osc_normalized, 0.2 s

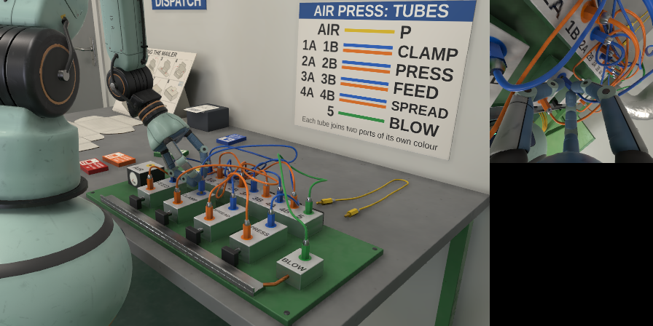R 305 -38 75, 5 -67 -74, 2 -74 67, 11, tips 0 -21 146, 9 3 144, -8 4 144. Base. Camera -349 -575 406, 79 51 -34, 54 -84 0

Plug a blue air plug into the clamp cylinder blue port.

[-0.004, 0.006, -0.020, 0.119, 0.005, 0.000, 1.00, 0.000, 0.000, 0.000, 0.000, 0.000, 0.000, 0.000, 0.000, 0.000, 0.000, 0.000, 0.000]
